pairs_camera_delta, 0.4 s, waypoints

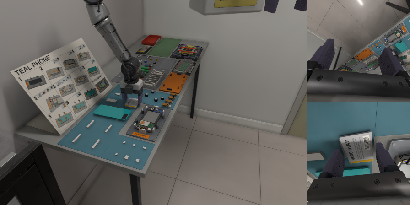R -103 -16 1057, 0 83 56, 97 14 -21, 66. L 384 -278 626, 0 83 56, -97 13 -20, 94. Base. Camera 1413, 0 -83 -56

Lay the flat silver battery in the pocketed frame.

R: position x=+0 y=+8 z=+5
